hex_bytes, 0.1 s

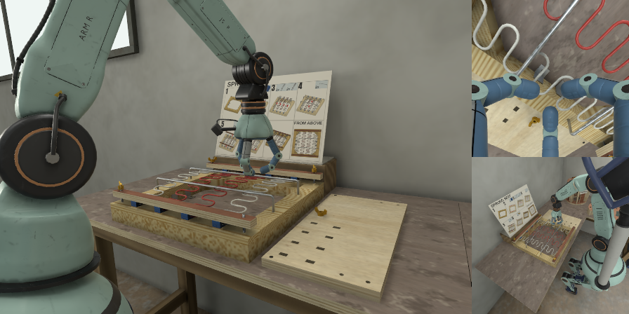R 39 176 716, -1 100 0, 41 0 91, 26, tips 0 -21 132, 18 10 133, -18 11 132. Base. Camera 283, -1 18 98, 100 4 0

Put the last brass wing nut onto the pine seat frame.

6D48697FE7F8804883D0E800800800800800800800800800800800800
